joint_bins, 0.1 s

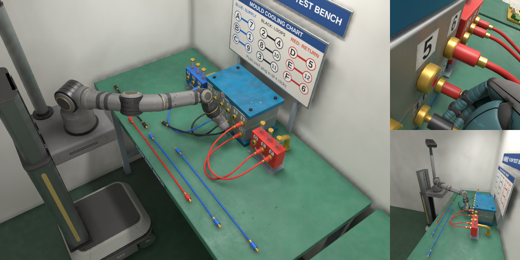R joints 55 83 67 56 77 -60 -65, 616 -320 62, 41 15 -90, -8 -98 -20, 10, tips 13 29 104, 20 53 105, 4 51 105. Torso joints 594. Base. Camera -95 -1159 1190, 37 58 -72, 84 -54 0

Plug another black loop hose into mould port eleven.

124 130 128 123 128 128 128 0 128 128 128 128 128 128 128 128 128 128 128 128 128
